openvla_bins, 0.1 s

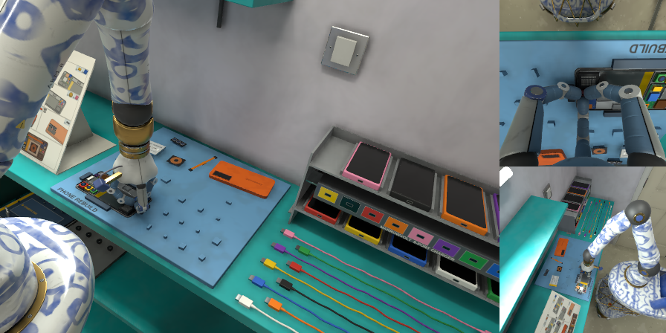R -261 88 771, -17 80 57, -51 -57 65, 6, tips 0 -11 133, 10 5 133, -8 6 133. Base. Camera 1375, 17 -80 -57

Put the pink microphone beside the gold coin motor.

128 128 128 128 128 128 10 128 126 128 130 129 128 126 129 129 128 128 128
